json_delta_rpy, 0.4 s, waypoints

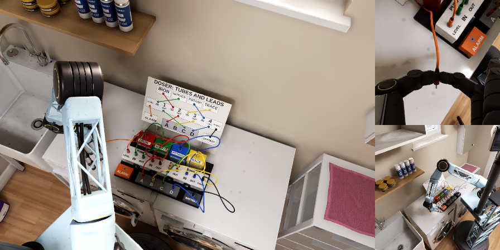R 371 493 122, 27 -31 -91, -62 -78 8, 4, tips 0 -15 158, 30 107 171, 0 12 160, -30 111 169. Base. Camera 169 -161 1401, 39 27 -88, 64 -76 5

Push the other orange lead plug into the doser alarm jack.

{"arm": {"position": {"x": -13.1, "y": -64.0, "z": 21.1}, "rotation": {"roll": -17.1, "pitch": -20.7, "yaw": 10.6}, "grip": 0.00, "thumb": {"thumb_x": 0.0, "thumb_y": 13.0, "thumb_z": -8.0}, "index": {"index_x": 0.0, "index_y": 3.1, "index_z": -2.7}, "middle": {"middle_x": 0.0, "middle_y": -21.0, "middle_z": -14.0}, "ring": {"ring_x": 0.0, "ring_y": 0.0, "ring_z": 0.3}}}
